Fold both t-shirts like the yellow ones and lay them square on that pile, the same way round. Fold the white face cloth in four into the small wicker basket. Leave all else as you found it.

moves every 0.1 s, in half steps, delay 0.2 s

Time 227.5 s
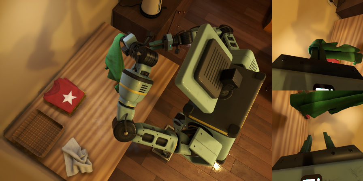C568 R549774428404521481479402496040e672782464 L504714397453550573544585471003e512730297

hold
hold
hold
hold
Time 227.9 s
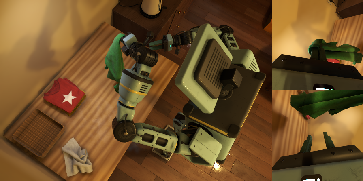C568 R549774427404521481480402496040e672782464 L504714397453549573544585471003e512730297

hold
hold
hold
hold
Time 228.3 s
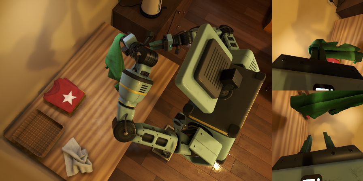C568 R549774427404521481480402496040e672782464 L504714397453549573544585471003e512730297

hold
hold
hold
hold
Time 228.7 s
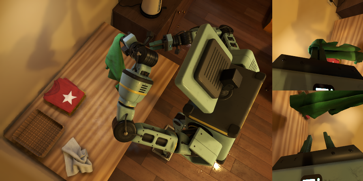C568 R549774427404521481480402496040e672782464 L504714397453549573544585471003e512730297

hold
hold
hold
hold
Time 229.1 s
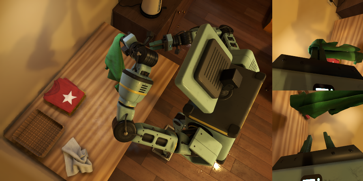C568 R549774427404521481480402496040e672782464 L504714397453549573544585471003e512730297

hold
hold
hold
hold
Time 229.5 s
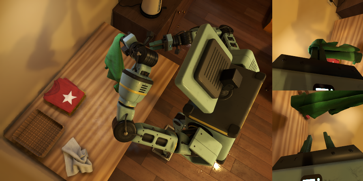C568 R549774427404521481480402496040e672782464 L504714397453549573544585471003e512730297

hold
R494498499494500499500
R489494496489500496500
R485494493483500495500
R481492492481500494500
R481492492477500494500
R479492492475500493500
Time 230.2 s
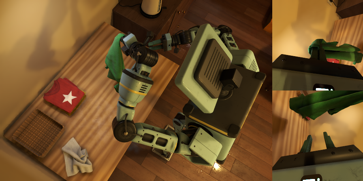C568 R547773427405521479477403504040e669783464 L504714397453549573544585471003e512730297

R477490492473500493500
R474488489471500492500
R472488488469502492500
R472490488467502492500
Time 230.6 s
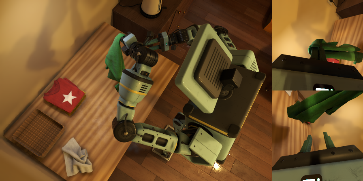C568 R542772425406522475473406521040e663784464 L504714397453549573544585471003e512730297

R478492490473500493500
R483492493479500494500
R485492495480500496500
R485492495482500497503
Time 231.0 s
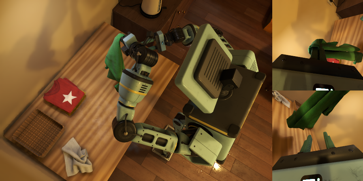C568 R536769423407521470468415542040e656787462 L504714397453549573544585471003e512730297

R485492493483500495500
R483492493481500494495
R483494495481500494500
R485494495482500497500
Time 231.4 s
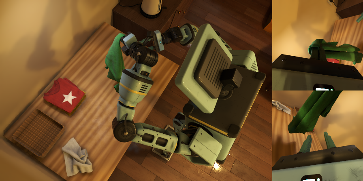C568 R533768422407519467465423554043e651788461 L504714397453549573544585471003e512730297

R485494493482500497500
R483494493481500494500
R483492495481500494500
R485492493481500494500
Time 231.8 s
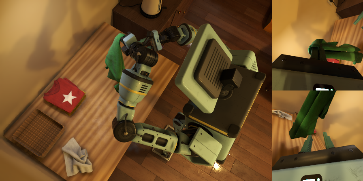C568 R529766420408517464463433564038e647790460 L504714397453549573544585471003e512730297

R485492493483500495500
R485492493482500497500
R483492495480500496500
R483494495481500494500
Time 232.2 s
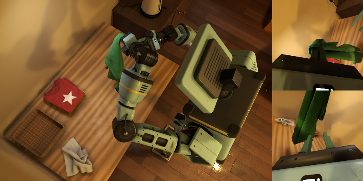C568 R526765419409516462460444573038e643791458 L504714397453549573544585471003e512730297

R479490492477502494500
R473488491469502492500
R472488488467500492500
R474488489469500492503
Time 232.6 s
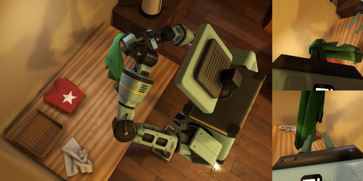C568 R522763418409513460459458581038e638792456 L504714397453549573544585471003e512730297

R477488492473500493500
R479488492475500493496
R479490492477500494500
R481492494479500494500
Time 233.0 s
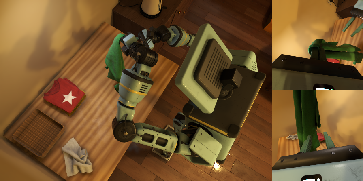C568 R516760416410508457457480588041e632794452 L504714397453549573544585471003e512730297

R485494495482500497500
R489494496486500497500
hold
R498498500496500499500
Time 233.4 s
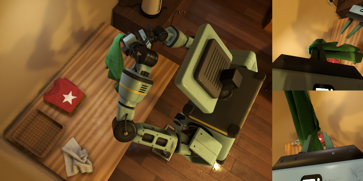C568 R512758415410504456456496590037e627795450 L504714397453549573544585471003e512730297

hold
hold
hold
R488500498502496500503
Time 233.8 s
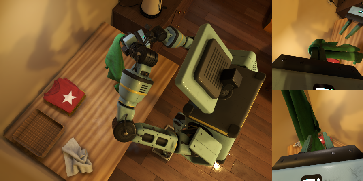C568 R511758414410503456456500590037e626795449 L504714397453549573544585471003e512730297

R476500497502494500496
R470500496500492500500
R472502495500490500495
R475500493500490500500
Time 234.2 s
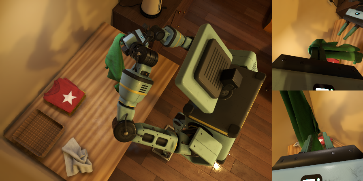C568 R508758414412503453453500588033e624794448 L504714397453549573544585471003e512730297

R477500492500492500500
R478500490
R478500490500498500500
R480502490
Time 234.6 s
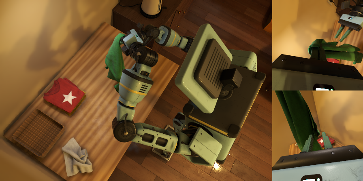C568 R502758413415503447447500585031e618792445 L504714397453549573544585471003e512730297

R480502488
R478502488
R478500488
R481502484
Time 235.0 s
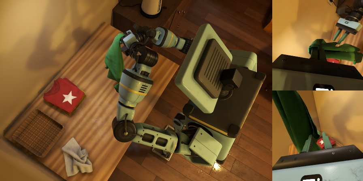C568 R497758410416503447446500584031e614791443 L504714397453549573544585471003e512730297

R485502485
R490500490
hold
hold
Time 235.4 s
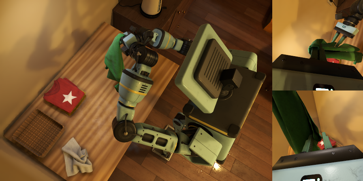C568 R493759407416503447447500584031e610790440 L504714397453549573544585471003e512730297

hold
hold
hold
hold
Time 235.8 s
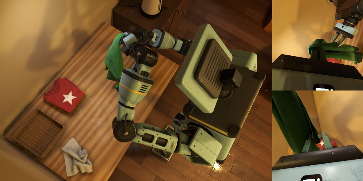C568 R493758407415503447447500585031e609790440 L504714397453549573544585471003e512730297

hold
hold
hold
hold
hold
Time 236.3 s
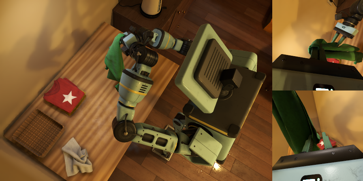C568 R493758407415503447447500585031e609790440 L504714397453549573544585471003e512730297

hold
hold
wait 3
R500500500500500500503
R496502497500500500503
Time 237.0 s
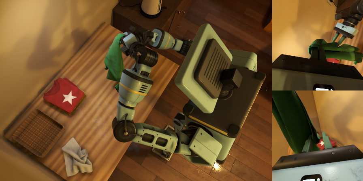C568 R493759407415503447447500585031e609790440 L504714397453549573544585471003e512730297

R493502497500500500495
R493500497
R493498497
hold
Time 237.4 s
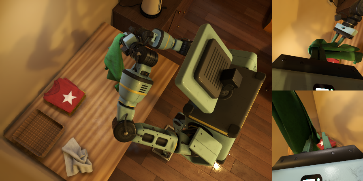C568 R492759407415503447447500585028e609790439 L504714397453549573544585471003e512730297

R498500498
hold
R500500500500500500494
R500500500
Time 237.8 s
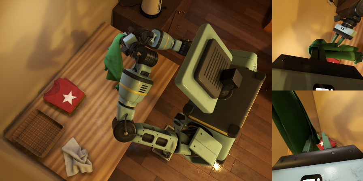C568 R491759406415503447447500585028e608789439 L504714397453549573544585471003e512730297

hold
hold
R500500498500500500492
hold
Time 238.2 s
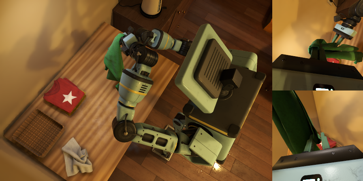C568 R491759406415503447447500585022e608789439 L504714397453549573544585471003e512730297

hold
hold
R500500500500500500496
R500500498
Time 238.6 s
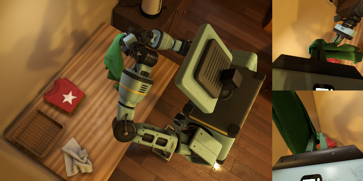C568 R491759406415503447447500585014e608789438 L504714397453549573544585471003e512730297

hold
hold
R500500500500500500496
hold
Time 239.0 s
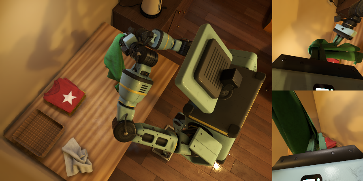C568 R491759406415503447447500585010e608789438 L504714397453549573544585471003e512730297

R500500498500500500504
hold
hold
R500500500500500500495
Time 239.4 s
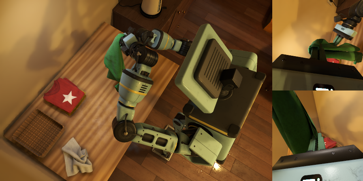C568 R491759405415503447447500585005e608789438 L504714397453549573544585471003e512730297

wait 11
R500500498
hold
hold
hold
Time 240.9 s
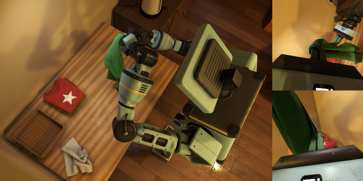C568 R491759405415503447447500585003e608789438 L504714397453549573544585471003e512730297

R510500512509502496500 L500502500
R520500524518502491500 L500506498498500498500
R523496529522502490500 L500508498496498497500
R523498527522500490500 L498510498494498497500
R522498525522500490500e514464535 L499512496494498497500
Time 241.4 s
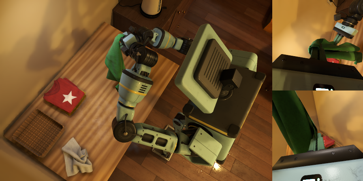C568 R493759408415509448447496585003e610787442 L504714397453550573544585470003e512730297

R522498523522500490500e514462533 L499512496496498497500e501496496
R524496523523502488500e511466527 L499512496494498497500
R524494523522502490500 L499512496494498497500
R522496523522502490500 L499516496495498495500
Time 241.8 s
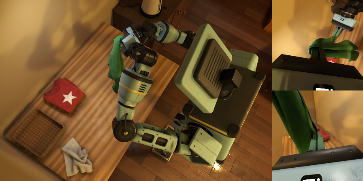C568 R498758413416524451447486584003e613780449 L503717396453554570547582468003e512730297

R520494522522500490500 L499516496493498495500
R521492520522500490500 L499516496493496495500
R521492518522502490500 L499518496493496497500
R521492518522502490500 L499520494493496495500
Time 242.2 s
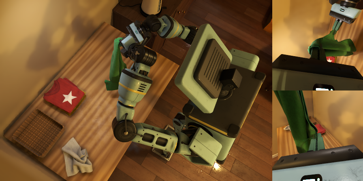C568 R503757417418539458447477581003e615774453 L503720395454558567550579465003e512730297

R521492516522500490500 L499518494493498495500
R520492514522500490500 L499518494493498495500
R520490514522502490500 L499518494491496494500
R520490514522502490500 L499520494491496494500
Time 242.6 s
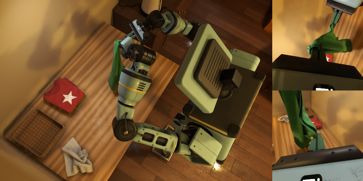C568 R508756421421551466445468577003e616767456 L503724394454563563554576463003e512730297

R520488512522502490500 L499518496493498495500
R520486512520500490500 L499520496493498495500
R520486510520500490500 L499518494493496495500
R520486512520502490500 L499518494493496495500
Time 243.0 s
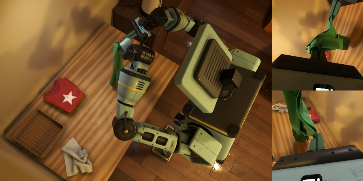C568 R513753424425562476444460572003e616760457 L503728393456569558558571460003e512730298

R520484510522502492500 L499518494493496495500
R520484510522500492500 L499518494493498495500
R520482510520500490500 L497516495493498495500
R521482508520502490500 L497514495493496495500
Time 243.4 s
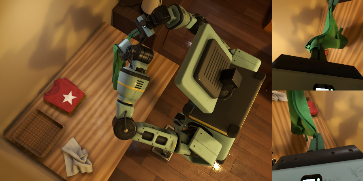C568 R517750426430570487441453566003e616753457 L502732392457573553562566458003e512731299

R521482506522502490500 L499514496494496497500
R521480506522502490500 L501512496494498497500
R521478506520500490500 L501512496495498495500
R520478504520500492500e499462494 L499512496
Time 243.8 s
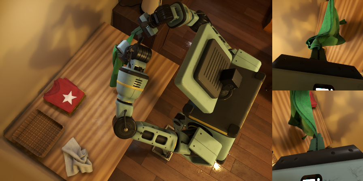C568 R522747428436577499438448559003e616746457 L502736391458577548565562456003e512731300

R520480504522502492500 L499510496496498497500
R520476502522502490500 L499506496496498497500
R518480501518500489500 L500506498496500497500
R512486502511500494500 L500504500
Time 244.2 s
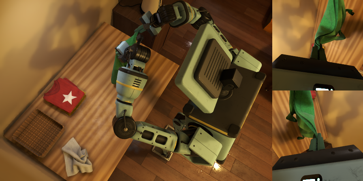C568 R526742429441580513435444551003e615738456 L502738390460580545567559455003e512732300

R504496501
hold
hold
hold
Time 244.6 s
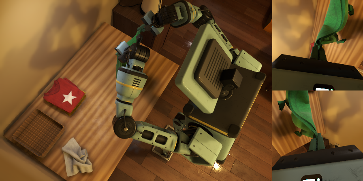C568 R529739429445581520432443546003e614734454 L502739390461581544568558454003e512732300

hold
hold
hold
hold
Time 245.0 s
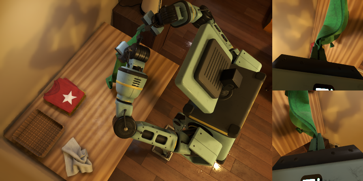C568 R529739429445581520432443546003e614734454 L502739390461581544568558454003e512732300

hold
hold
hold
hold
